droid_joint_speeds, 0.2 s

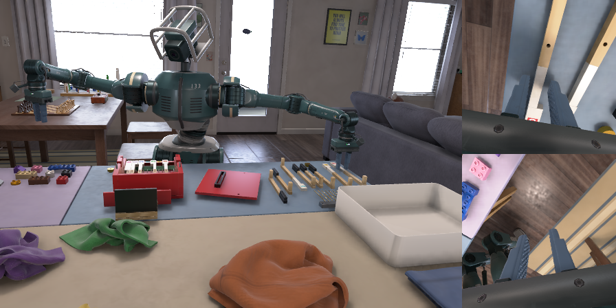R joints 81 116 -66 107 -81 104 19, 217 -569 176, -1 0 -100, -43 -90 0, 28. L joints 105 116 -105 79 -96 87 -23, 166 709 21, 0 0 -100, 22 -97 0, 27. Torso joints 267. Base. Camera 1622 259 507, -95 -2 -30, -4 100 4

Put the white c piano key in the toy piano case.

[0.00, 0.00, 0.00, 0.00, 0.00, 0.00, 0.00, 0.74, 0.00, -0.01, -0.03, -0.02, 0.01, -0.03, 0.00, 0.76, 0.000, 0.000, 0.000, 0.00]
